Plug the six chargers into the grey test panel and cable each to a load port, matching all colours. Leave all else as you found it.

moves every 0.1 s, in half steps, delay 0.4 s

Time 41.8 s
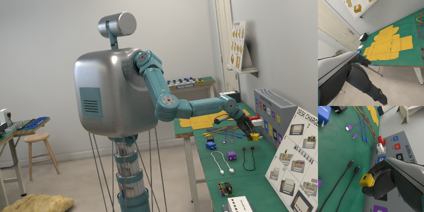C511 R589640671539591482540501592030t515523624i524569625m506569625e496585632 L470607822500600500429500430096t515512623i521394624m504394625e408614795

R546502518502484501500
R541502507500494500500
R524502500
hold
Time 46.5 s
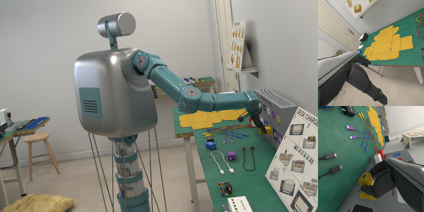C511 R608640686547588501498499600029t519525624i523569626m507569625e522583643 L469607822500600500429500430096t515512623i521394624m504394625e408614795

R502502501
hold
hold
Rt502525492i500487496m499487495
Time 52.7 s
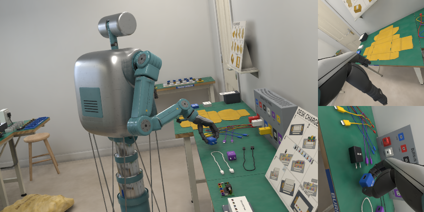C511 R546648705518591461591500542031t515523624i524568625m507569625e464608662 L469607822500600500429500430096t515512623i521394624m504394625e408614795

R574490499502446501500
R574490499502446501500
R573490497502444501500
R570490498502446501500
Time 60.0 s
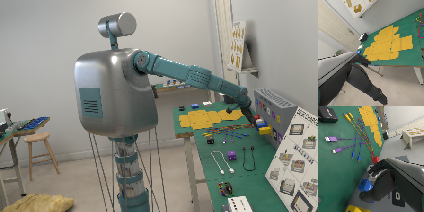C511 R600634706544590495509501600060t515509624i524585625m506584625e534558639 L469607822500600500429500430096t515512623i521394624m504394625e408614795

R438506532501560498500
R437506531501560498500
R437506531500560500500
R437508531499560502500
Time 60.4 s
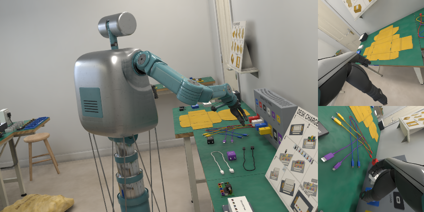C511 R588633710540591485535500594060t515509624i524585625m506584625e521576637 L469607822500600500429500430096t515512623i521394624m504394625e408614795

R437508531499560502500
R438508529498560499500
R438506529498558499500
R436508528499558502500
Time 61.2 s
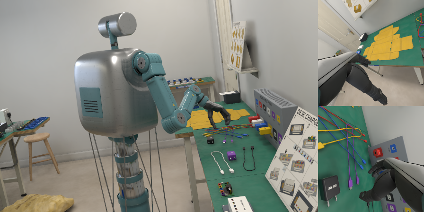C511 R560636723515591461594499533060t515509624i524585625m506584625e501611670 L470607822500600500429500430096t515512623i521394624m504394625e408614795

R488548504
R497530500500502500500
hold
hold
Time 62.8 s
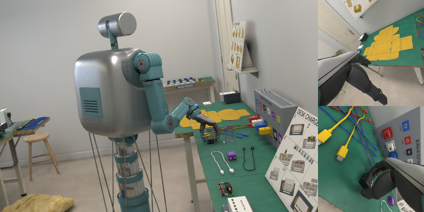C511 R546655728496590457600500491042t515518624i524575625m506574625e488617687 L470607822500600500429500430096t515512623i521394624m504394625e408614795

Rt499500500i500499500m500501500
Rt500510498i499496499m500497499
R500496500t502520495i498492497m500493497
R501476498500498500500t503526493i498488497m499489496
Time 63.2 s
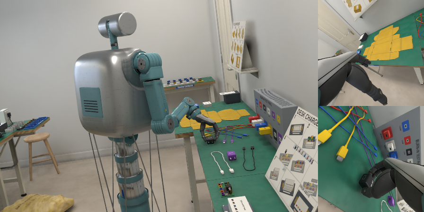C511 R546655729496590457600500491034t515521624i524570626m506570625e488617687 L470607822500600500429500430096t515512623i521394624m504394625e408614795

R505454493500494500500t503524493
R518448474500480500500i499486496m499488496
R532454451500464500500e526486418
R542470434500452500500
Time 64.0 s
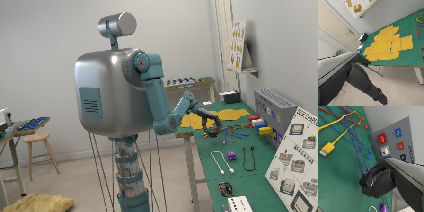C511 R550646723502590457600500506030t515523624i524568625m506569625e491615679 L469607822500600500429500430096t515512623i521394624m504394625e408614795

R549492424501444498500e526384379
R549492424501444498500
R547494426500444500500
R547494426500444500500
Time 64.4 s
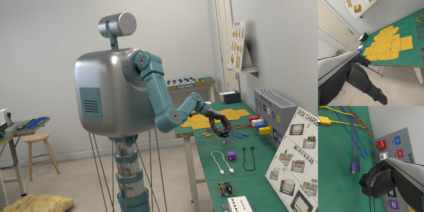C511 R562643706521590462587500549030t515523624i524568625m506569625e496603651 L470607822500600500429500430096t515512623i521394624m504394625e408614795

R546492427500446500500e544376462
R536492445501458498500e533412481
R526494462501472498500e516458494
R519498469498478499500e501490498
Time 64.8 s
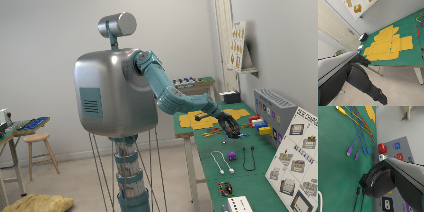C511 R573641690535590474560500580030t515523624i524568625m506569625e502577629 L470607822500600500429500430096t515512623i521394624m504394625e408614795

R519498469498480499500e497496498
R519498469500480500500e500500500
R524498466499476502500e496516502
R532496461500472500500
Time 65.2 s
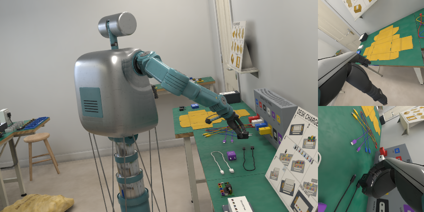C511 R580640680541590485536500593030t515523624i524568625m506569625e509558623 L470607822500600500429500430096t515512623i521394624m504394625e408614795

R536496459501468498500
R543498467501472498500
R552502475500478500500
R552504485498488499500
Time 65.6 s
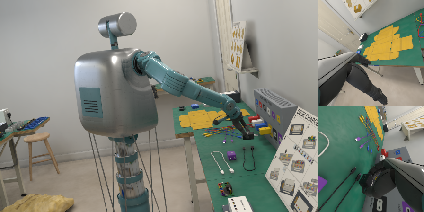C511 R585639673543590490520501598030t515523624i524568625m506569625e508559623 L469607822500600500429500430096t515512623i521394624m504394625e408614795

R546504493
R530502496
R513500499500500500500
hold
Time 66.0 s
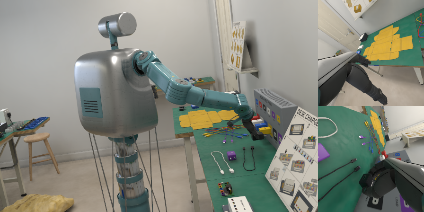C511 R595639667545590500502499600030t515523624i524568625m506569625e511569628 L470607822500600500429500430096t515512623i521394624m504394625e408614795

hold
hold
R503502500
R507502500502498501500
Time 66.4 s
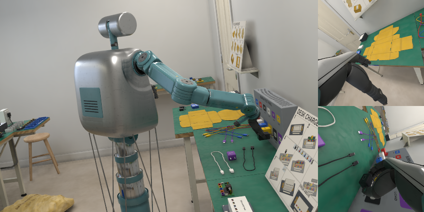C511 R600640666545589500501500600030t515523624i524568625m506569625e517570631 L470607822500600500429500430096t515512623i521394624m504394625e408614795

R509502501503498500500
R508502503503500500500
hold
R502498501
R504500501
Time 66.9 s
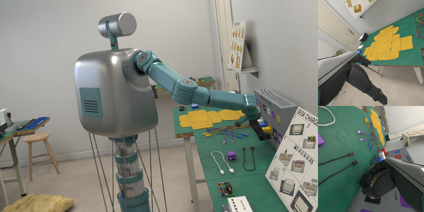C511 R601640666545589501501499600030t515523624i524568625m506569625e517570632 L470607822500600500429500430096t515512623i521394624m504394625e408614795

R507500500
R508500499
R508500499
hold
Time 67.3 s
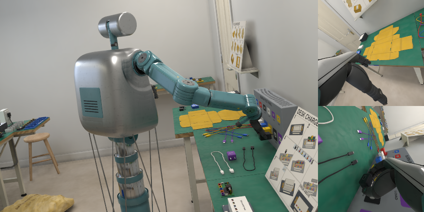C511 R602640666545589501501498600030t515523624i524568625m506569625e518571633 L470607822500600500429500430096t515512623i521394624m504394625e408614795

hold
hold
R504498501t503536486i497481494m500484494
R510498500t505545479i496476491m499479491
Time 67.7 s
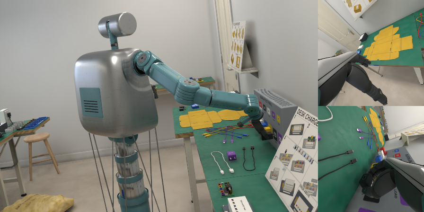C511 R604640666545589501501498600030t515523624i524568625m506569625e520571634 L470607822500600500429500430096t515512623i521394624m504394625e408614795

R513498499
R514498500t505545478i497474490m499477490
R517496500
R517496500
R514496500
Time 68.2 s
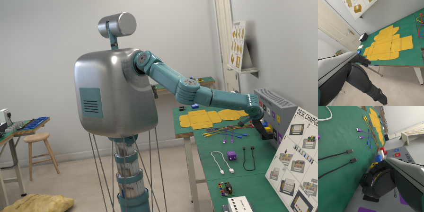C511 R604640666544590501501498600029t516524624i523568625m506569625e520571634 L469607822500600500429500430096t515512623i521394624m504394625e408614795

R516496502
R519496501501500498500
R522496501
R523496499
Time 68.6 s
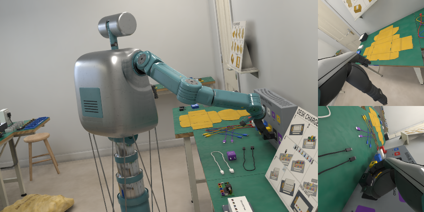C511 R606640666544590501501498600029t516524624i526568625m508569625e522571635 L469607822500600500429500430096t515512623i521394624m504394625e408614795

R526494501t503545478i494475491
R524496500e519494511
R524494500
R524494500
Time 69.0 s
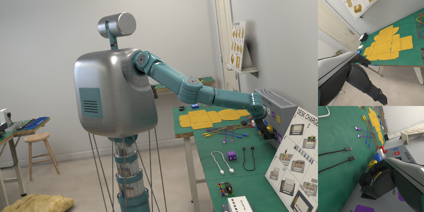C511 R607640666544590502501498600029t518524624i527568625m508569625e524572637 L469607822500600500429500430096t515512623i521394624m504394625e408614795

hold
R517496500
R510498500
R503500500
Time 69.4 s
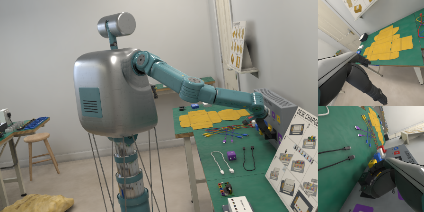C511 R608640666543590502500498600029t519525624i527569626m509569625e526571638 L469607822500600500429500430096t515512623i521394624m504394625e408614795

R499502502
R500502500
hold
R502500501
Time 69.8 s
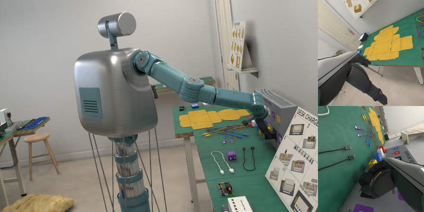C511 R608640666544590501500498600029t519525624i527569626m508569625e525571637 L469607822500600500429500430096t515512623i521394624m504394625e408614795

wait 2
Rt503535486i496480494m498482493
Rt501513497i498493498m499494498
Rt500499500i500501500m500501500
Rt500499500i500501500
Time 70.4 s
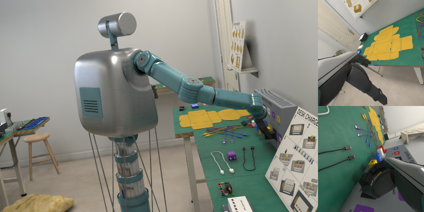C511 R608640666545589501501498600030t517525624i526569626m508569625e524571636 L469607822500600500429500430096t515512623i521394624m504394625e408614795

Rt500499500i501502500m500502500
Rt500499500i500502500m500502500
Rt499494500i500505500m500505500
Rt498489500i499509500m500510500
Rt498487500i498513500m499514500
Rt499491500i498509500m499509500
Rt499496500m499504500
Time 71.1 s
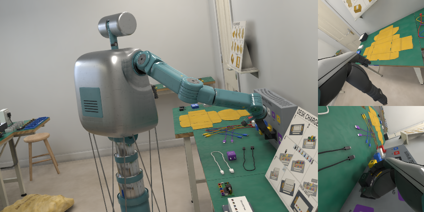C511 R608640666545589502501498600035t517521624i526572626m508572625e524571636 L470607822500600500429500430096t515512623i521394624m504394625e408614795

hold
R497498500t500501500
R483484500t500501500
R464470499500504500500
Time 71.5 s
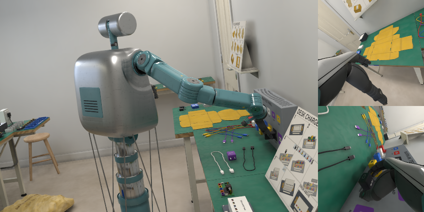C511 R608640666545589502501498600060t516509624i525584626m507585625e524571636 L470607822500600500429500430096t515512623i521394624m504394625e408614795

R442466499499518502500
R431470498499536502500e415476447
R435482496500548503500e411492459
R446496494502554501500e420508475
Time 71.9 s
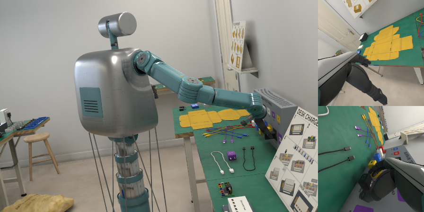C511 R607640666545589502501498600061t515509624i524584626m507585625e522570635 L470607822500600500429500430096t515512623i521394624m504394625e408614795

R453504497502556501500e423536492
R455506498502556501500e416576515
R456508496500556500500e415596533
R457508494500558500500e425592547
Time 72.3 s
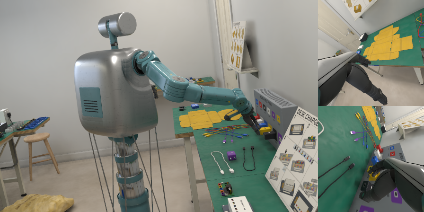C511 R594633665543590491523499597061t515509624i524584626m507585625e506566625 L469607822500600500429500430096t515512623i521394624m504394625e408614795

R457508492499560502500e434584556
R457508492499558502500e446574560
R457508492499558502500e456560555
R457508492499558502500e464554558
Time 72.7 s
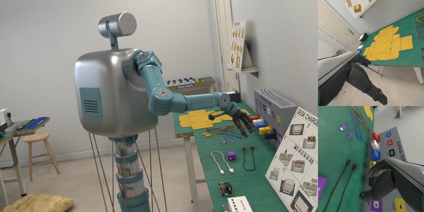C511 R584634664536590476560498580061t515509624i524584626m507585625e489579627 L469607822500600500429500430096t515512623i521394624m504394625e408614795

R457508492500558500500e468552563
R459512493500556500500e473548566
R463524494499550502500e481538558
R467538494499542502500e489520534
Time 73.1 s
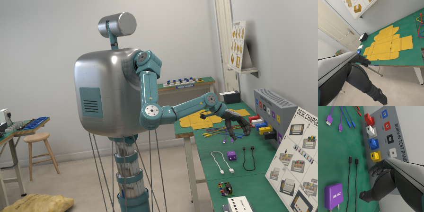C511 R574636662522590463588499548061t515509624i524584626m507585625e477594639 L469607822500600500429500430096t515512623i521394624m504394625e408614795

R479548495499528502500e497502505
R490548498e504492488
R498530499500502500500e504492488
R500512500
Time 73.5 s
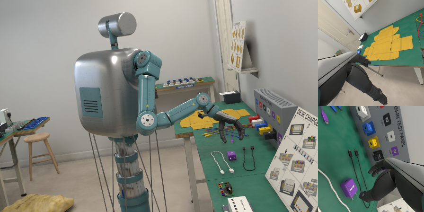C511 R564639660505591458599499510061t515509624i524584626m507585625e471604652 L470607822500600500429500430096t515512623i521394624m504394625e408614795

hold
hold
R500518500t500502500i500499500m500498500
R501536498t500505500i500496500m500495500
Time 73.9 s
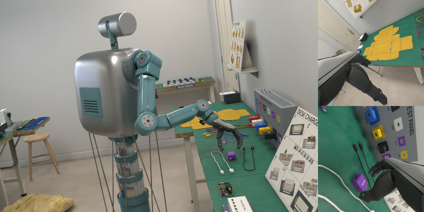C511 R561647660499590457600500497061t515509624i524584626m507585625e471604651 L470607822500600500429500430096t515512623i521394624m504394625e408614795

R500540500500502503500
R500532500t500505500i500496500m500495500
R500518500500500500500t500504500i500495500m500495500
Rt500504500i500495500m500495500
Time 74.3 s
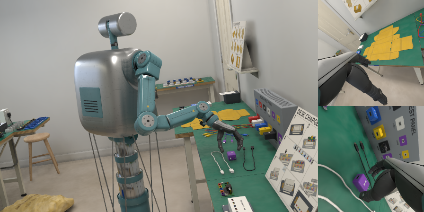C511 R561650660499590457600500497059t515510624i524584626m507584625e471604652 L470607822500600500429500430096t515512623i521394624m504394625e408614795

Rt500504500i500495500m500495500
Rt500504500i500494500m500495500
Rt500504500i500494500m500495500
Rt499504500i500494500m500495500
